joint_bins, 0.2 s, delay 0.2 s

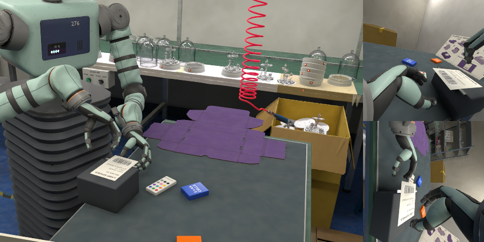R joints 35 45 -32 123 52 -92 23, 500 -183 962, 43 -37 -82, 64 77 0, 44, tips 13 11 105, 18 68 105, 3 67 105. L joints 23 6 -40 93 1 -43 112, 498 -85 871, 28 -84 -47, -95 -32 1, 43, tips 13 -12 105, 19 -66 105, 4 -68 105. Torso joints 281. Base. Camera 1223 -720 1416, -59 70 -39, 75 66 4

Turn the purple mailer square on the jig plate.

128 128 128 128 128 128 128 139 128 128 128 128 128 128 128 128 128 126 131 129 133 131 127 127 137 128 128 128 128 128 128 128 128 128 128 128 128 128
